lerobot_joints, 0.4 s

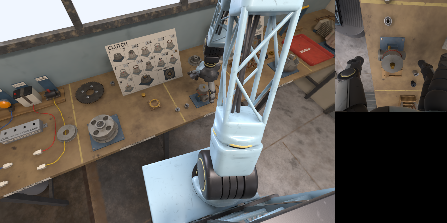R joints 14 24 -7 127 3 28 -30, 538 -179 116, 1 -3 -100, 99 12 1, 151, tips 0 -88 177, 30 124 157, 0 86 178, -30 125 157. Torso joints 498. Camera 7 185 835, 51 -15 -85, -27 -96 0
{"j1.pos": 13.7, "j2.pos": 24.4, "j3.pos": -7.0, "j4.pos": 127.0, "j5.pos": 3.0, "j6.pos": 27.6, "j7.pos": -29.5, "grip.pos": 99, "thumb_x.pos": 0.0, "thumb_y.pos": -88.3, "thumb_z.pos": 176.8, "index_x.pos": 30.3, "index_y.pos": 124.3, "index_z.pos": 157.3, "middle_x.pos": 0.0, "middle_y.pos": 86.0, "middle_z.pos": 178.5, "ring_x.pos": -30.3, "ring_y.pos": 125.1, "ring_z.pos": 156.6, "t1.pos": 498.4}

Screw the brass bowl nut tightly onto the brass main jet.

{"j1.pos": 12.9, "j2.pos": 22.1, "j3.pos": -2.1, "j4.pos": 125.6, "j5.pos": 2.0, "j6.pos": 31.9, "j7.pos": -35.4, "grip.pos": 80, "thumb_x.pos": 0.0, "thumb_y.pos": -74.1, "thumb_z.pos": 176.2, "index_x.pos": 30.3, "index_y.pos": 124.7, "index_z.pos": 157.0, "middle_x.pos": 0.0, "middle_y.pos": 68.9, "middle_z.pos": 178.4, "ring_x.pos": -30.3, "ring_y.pos": 124.3, "ring_z.pos": 157.1, "t1.pos": 498.3}
